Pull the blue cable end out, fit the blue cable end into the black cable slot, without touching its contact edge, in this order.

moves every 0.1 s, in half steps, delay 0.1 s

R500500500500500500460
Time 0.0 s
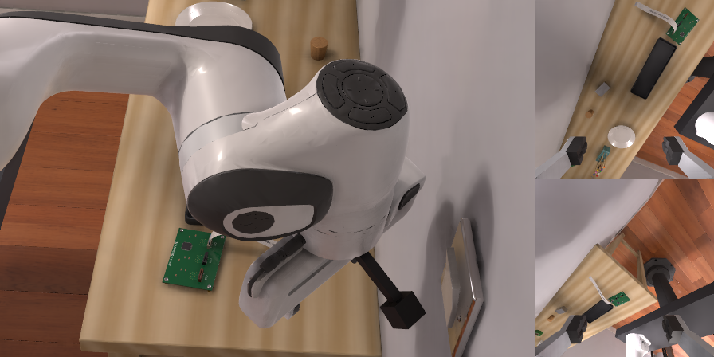C547 R524680385500599515427510432080e409606347 L512672513507599491409502458080e393606488

R494504509498498498460
R488510524497492495460 L500500500
R476518545493488493500
R470528558492486490500
R461534570490484488467
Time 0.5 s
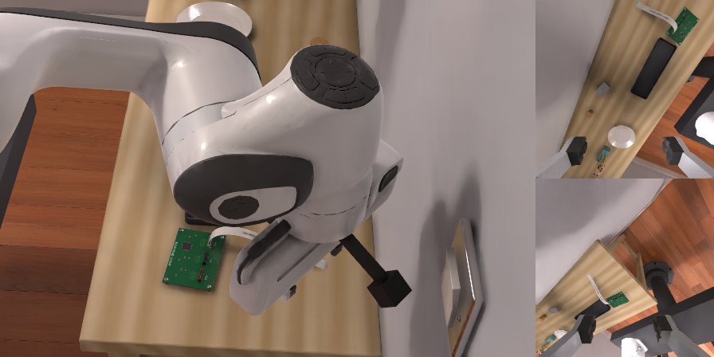C547 R520683392503599512432511427050e408605348 L512672513507599491409502458080e393606488

R456536578490482488500
R453538583492482488500
R453542583492482488500
R454546581490482488500
R454548579490484488500
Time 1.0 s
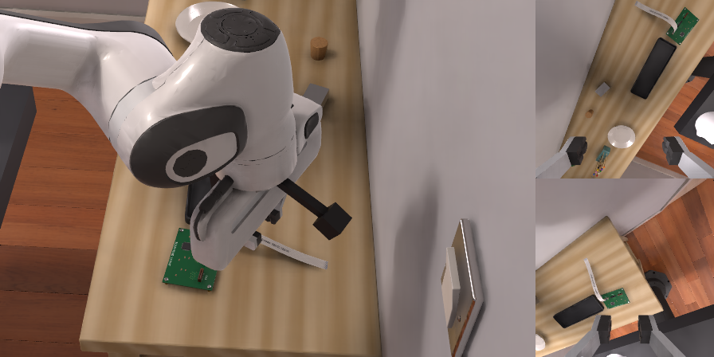C547 R508694414513599504447510416028e405605353 L512672513507599491409502458080e393606488

R454550577492484488500
R456552578492482488500
R457558576492482488500
R459562574492482488500
R464568569492482488500
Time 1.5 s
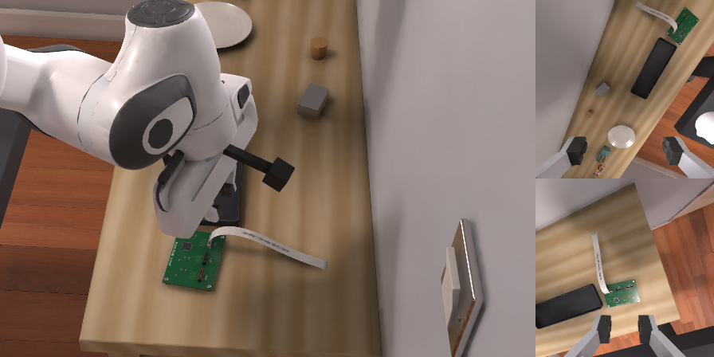C547 R496709436524597498463507407028e408608361 L512672513507599491409502458080e393606488

R469576564492482486500
R475580549490482488500
R484576536490482488500
R494564521494486489500
R498554512495490491500
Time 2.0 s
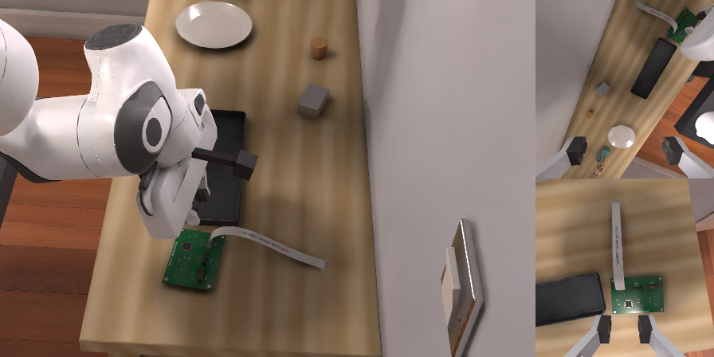C547 R489730450535593494479501402028e415616373 L512672513507599491409502458080e393606488

R503538505497492495500
R504528501
R504514499
R500506498
R500500500
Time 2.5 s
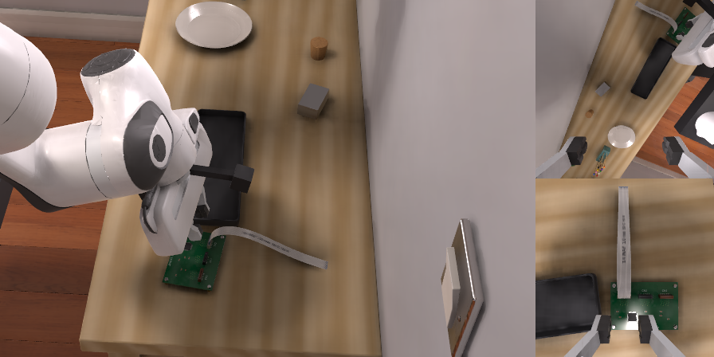C547 R490738451538592493484500401028e418621378 L512672513507599491409502458080e393606488

hold
hold
R506512499
R514532498
R513538498
R506526499
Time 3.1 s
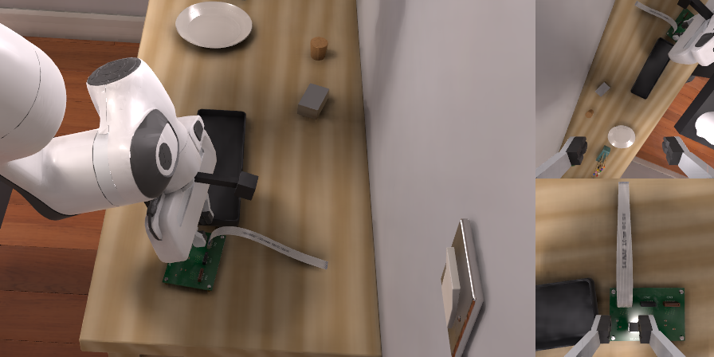C547 R491742451538592493483499401028e420623379 L512672513507599491409502458080e393606488

R500514502502500498500
R500510500
hold
hold
R498500500500500500472
hold
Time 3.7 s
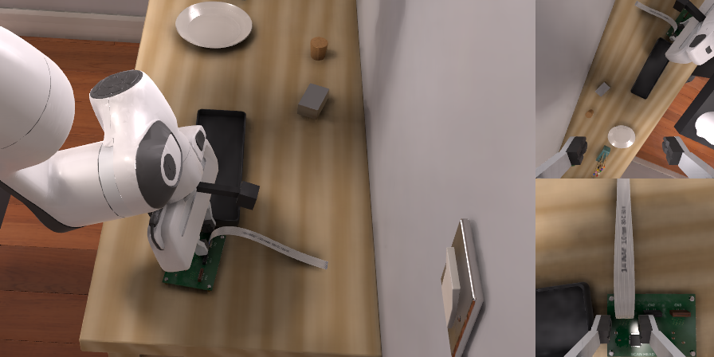C547 R492745451538592494483500401028e421626381 L512672513507599491409502458080e393606488

R500500500
hold
hold
hold
hold
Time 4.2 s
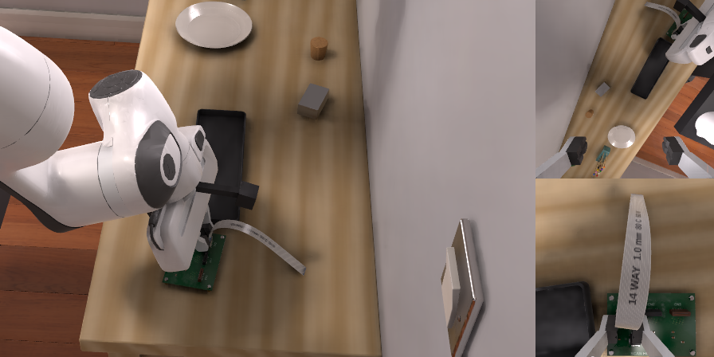C547 R492745451538592494483500401014e421626381 L512672513507599491409502458080e393606488

hold
hold
hold
hold
R500498500
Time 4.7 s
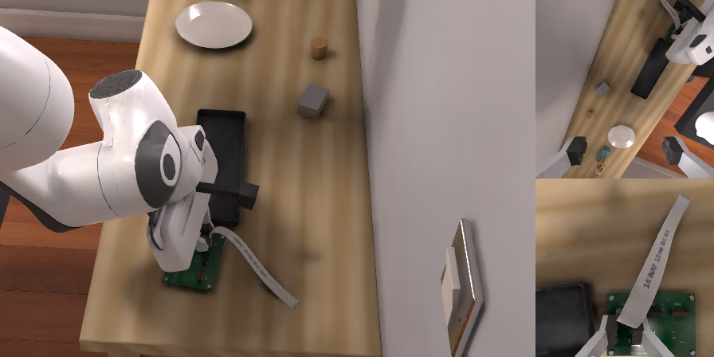C547 R492745451538592494483500401014e421626381 L512672513507599491409502458080e393606488

R500496500
R500492500
R500488500
R500484500
R500486500
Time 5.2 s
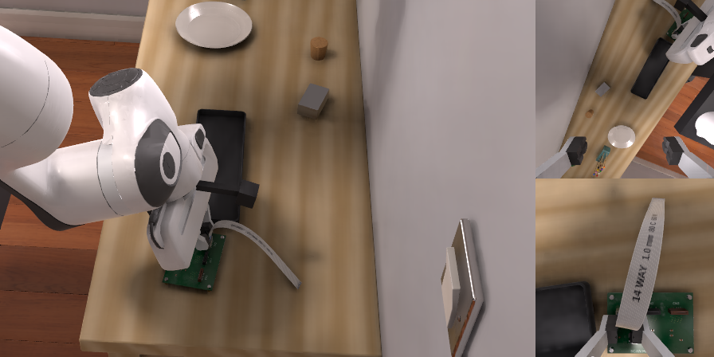C547 R492744451538592494483501401014e421625381 L512672513507599491409502458080e393606488

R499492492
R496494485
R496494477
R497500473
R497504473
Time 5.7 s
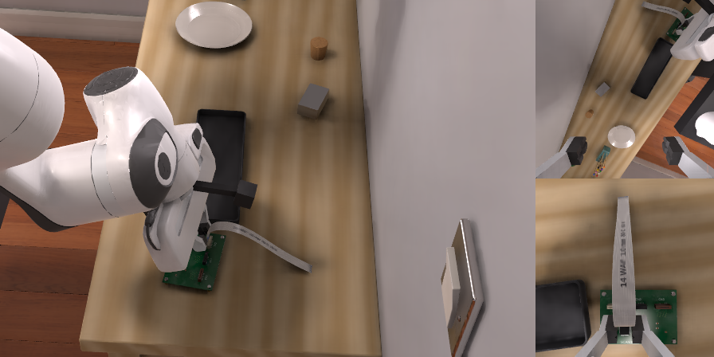C547 R491742447539592494483501401014e420622378 L512672513507599491409502458080e393606488

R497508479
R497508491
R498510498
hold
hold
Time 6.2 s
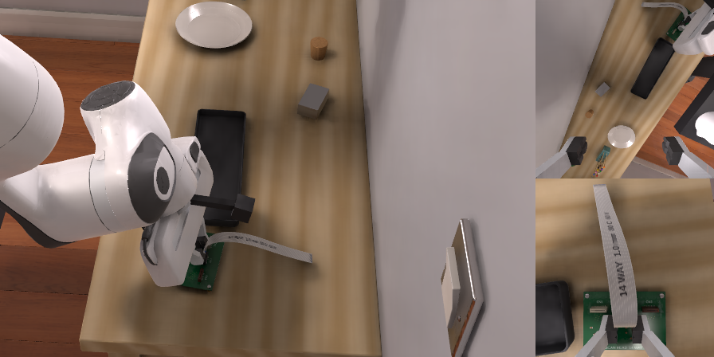C547 R490744444538592494483500401014e419622377 L512672513507599491409502458080e393606488

hold
hold
hold
R500502500
R500504500
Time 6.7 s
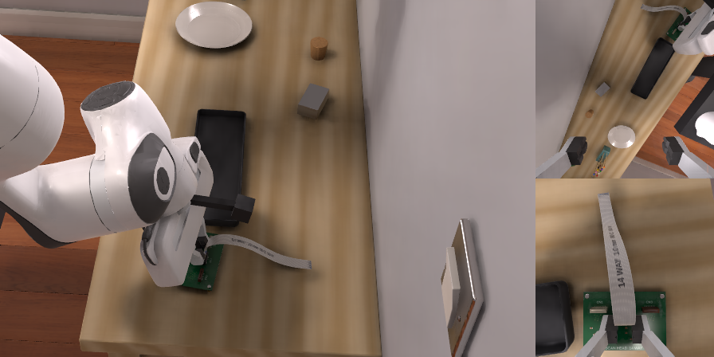C547 R490744444538592494483500401014e420622377 L512672513507599491409502458080e393606488

R500506500
R500506500
R498506498
R499506496
R500508500
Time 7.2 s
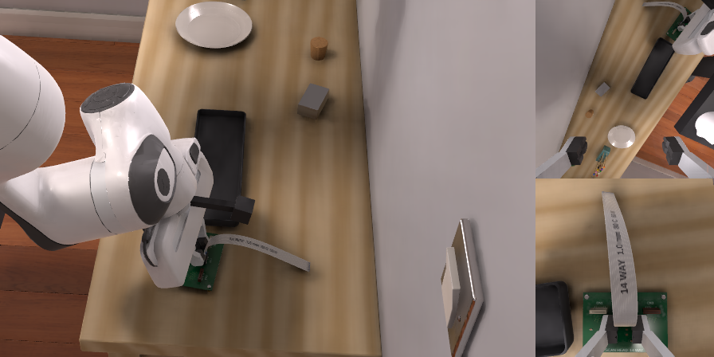C547 R490744444539592494483501401014e420622377 L512672513507599491409502458080e393606488

R501508504
R500506502
R498506498
hold
hold
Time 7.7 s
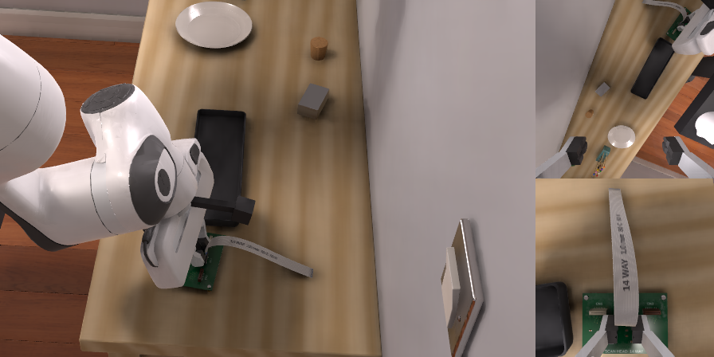C547 R491745444539592494483501401014e420622378 L512672513507599491409502458080e393606488

R498508500
R496510499
R496512501
R496512499
R498512500
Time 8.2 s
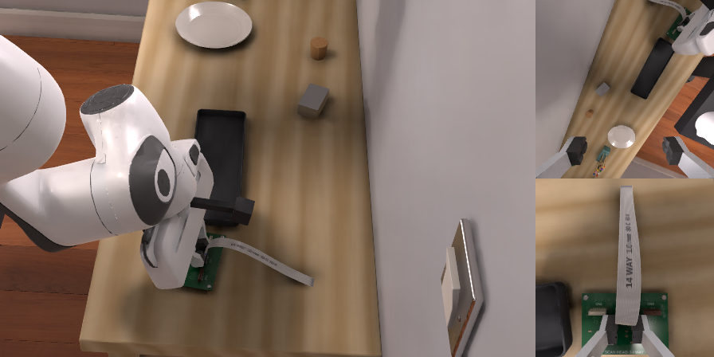C547 R490745444539592494483501401014e420622378 L512672513507599491409502458080e393606488

hold
hold
hold
R496508499
R496506501
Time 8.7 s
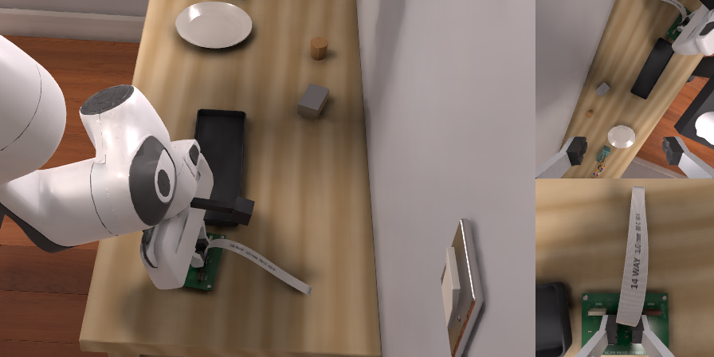C547 R490745444539592494483501401014e420622378 L512672513507599491409502458080e393606488

R496504499
R498502500
R498502500
hold
hold
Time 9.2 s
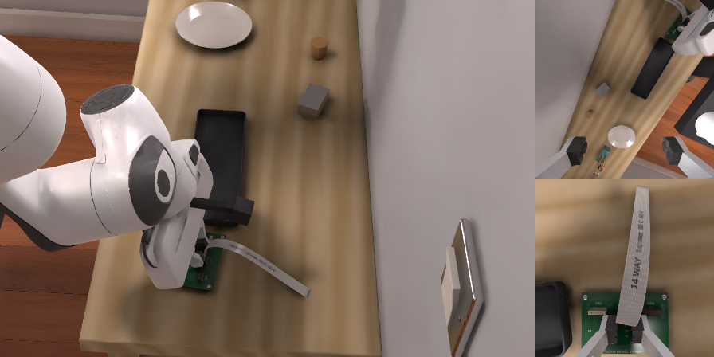C547 R490745444539592494483501401014e420622378 L512672513507599491409502458080e393606488

R498504498
R496508497
R498508500
R497510504
R498510502
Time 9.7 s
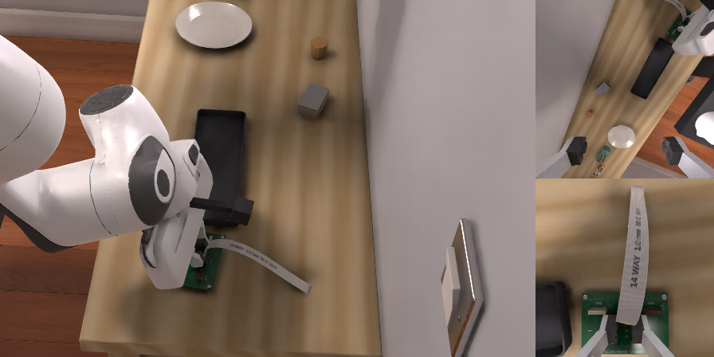C547 R490745444539592494483501401014e420622378 L512672513507599491409502458080e393606488

R498512500
hold
R498514500
hold
hold
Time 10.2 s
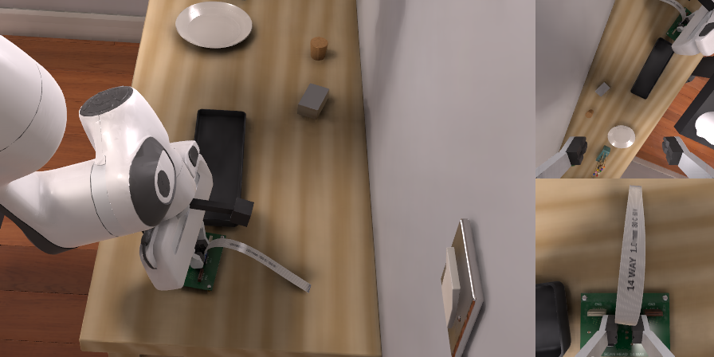C547 R490746444539592494483501401014e420623378 L512672513507599491409502458080e393606488

hold
hold
hold
R498504500
R498502500
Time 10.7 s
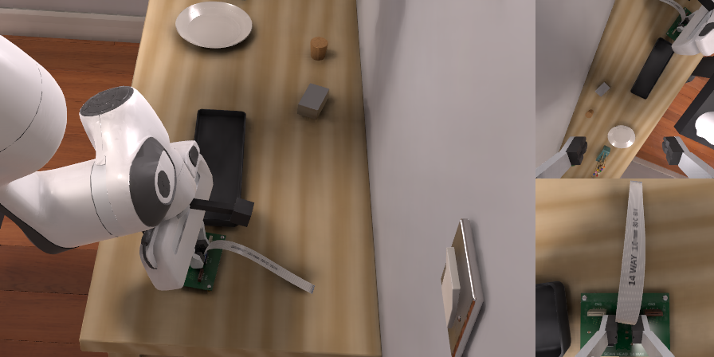C547 R490746444539592494483501401014e420623378 L512672513507599491409502458080e393606488

R498500500
hold
hold
R498500500500500500514
hold
R498502500
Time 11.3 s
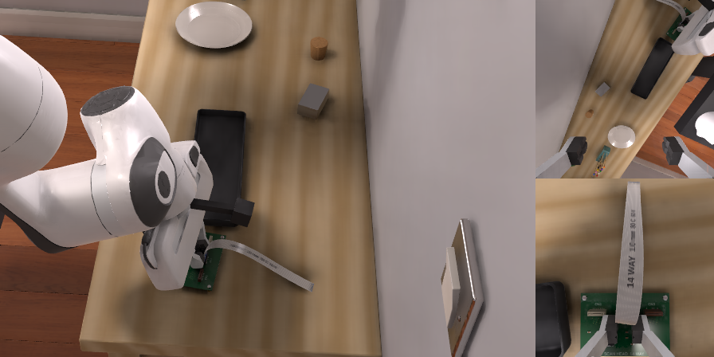C547 R490746444539592494483501401014e420623378 L512672513507599491409502458080e393606488

hold
R500500500
hold
hold
hold
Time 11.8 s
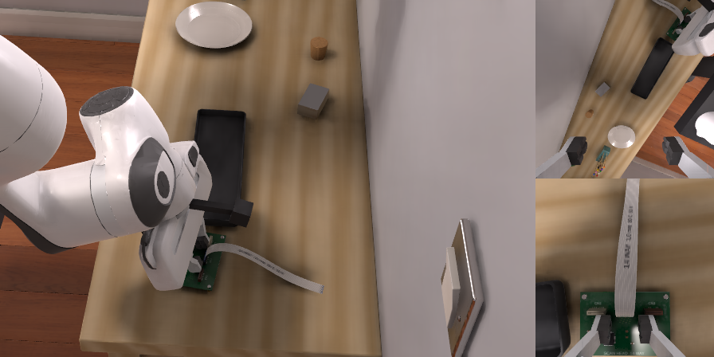C547 R490746444539592494483501401028e420623378 L512672513507599491409502458080e393606488

hold
R500490500
R496478499
R486462502
R475450506
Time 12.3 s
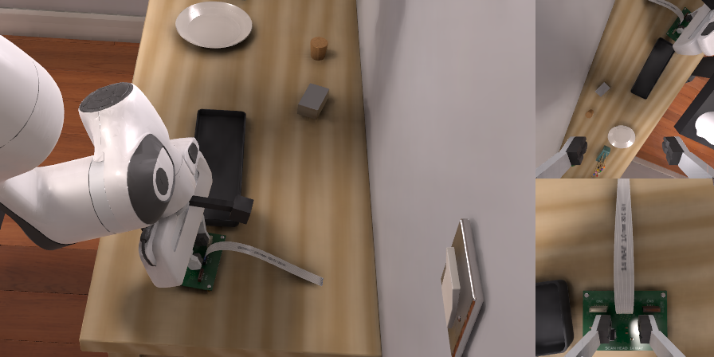C547 R490743444539592494483501401028e419621377 L512672513507599491409502458080e393606488

R466438508
R461434505
R467442504
R477458504
R487480502
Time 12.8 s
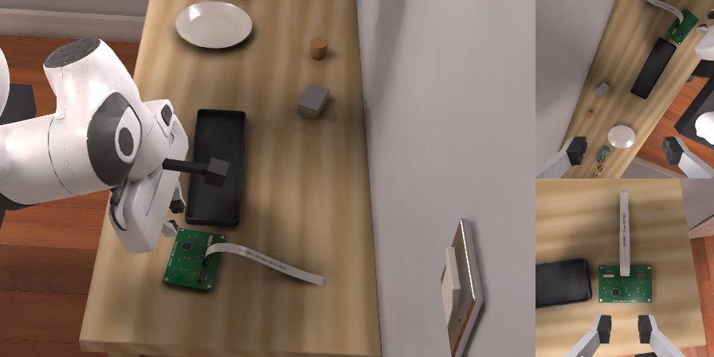C547 R481728445539592495484501401028e409612370 L512672513507599491409502458080e393606488

R496492501
hold
hold
hold
hold
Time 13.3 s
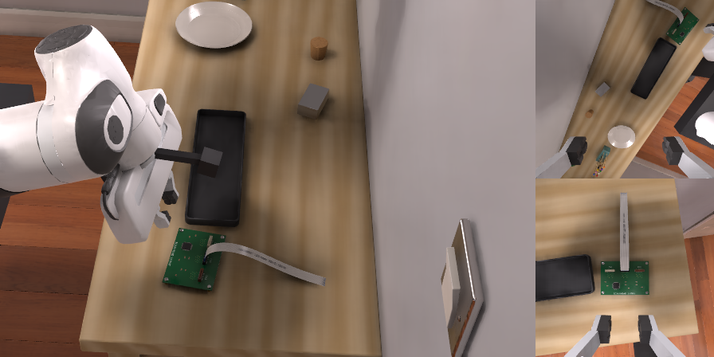C547 R479725445539592494483501401028e407611369 L512672513507599491409502458080e393606488

hold
hold
hold
hold
hold
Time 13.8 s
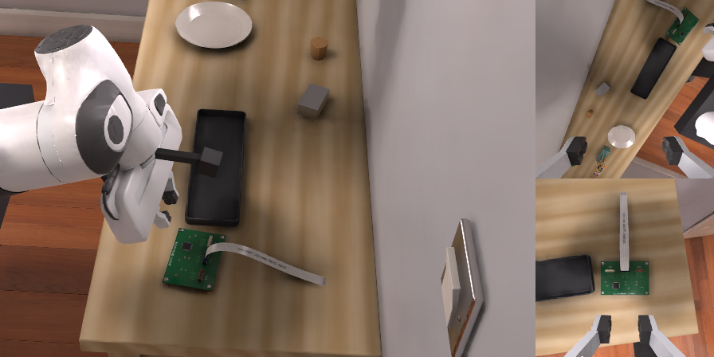C547 R479725445538592494483501401028e407611369 L512672513507599491409502458080e393606488

done
